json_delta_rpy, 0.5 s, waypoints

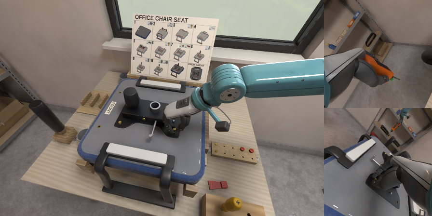R 406 -91 247, 0 -1 -100, 35 94 0, 4, tips 15 37 124, 23 56 125, 6 55 125. L 583 599 300, -2 5 -100, -67 -74 -2, 35, tips 22 -21 124, 23 -72 126, 7 -69 125. Base. Camera 152 -11 645, 66 -9 -75, -14 -99 0

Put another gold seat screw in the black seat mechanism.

{"right": {"position": {"x": -0.6, "y": 0.3, "z": -8.1}, "grip": 0.00, "thumb": {"thumb_x": 0.1, "thumb_y": 2.7, "thumb_z": -0.5}, "index": {"index_x": 0.4, "index_y": -0.7, "index_z": -0.7}, "middle": {"middle_x": -0.1, "middle_y": -0.5, "middle_z": -0.8}}, "left": {"position": {"x": -0.2, "y": -0.2, "z": 1.3}, "grip": 0.21, "thumb": {"thumb_x": 0.3, "thumb_y": -42.0, "thumb_z": -17.0}, "index": {"index_x": -2.0, "index_y": 24.2, "index_z": -7.3}, "middle": {"middle_x": -1.3, "middle_y": 18.2, "middle_z": -8.0}}}
